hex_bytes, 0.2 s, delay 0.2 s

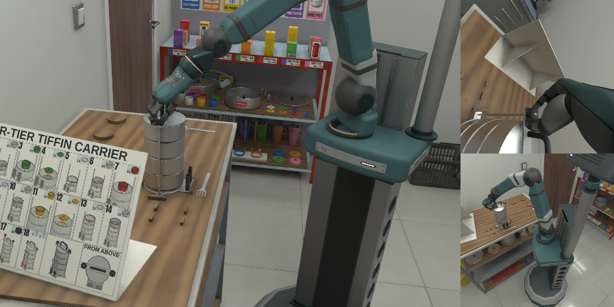R -149 476 1132, -31 91 28, -69 -1 -72, 11, tips 14 28 124, 16 64 125, 6 44 70. Base. Camera 1620, 3 45 90, 100 -6 0

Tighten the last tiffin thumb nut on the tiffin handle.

7E87FB7FE823A95BC4FFF8008008008008008008018017E9800800800
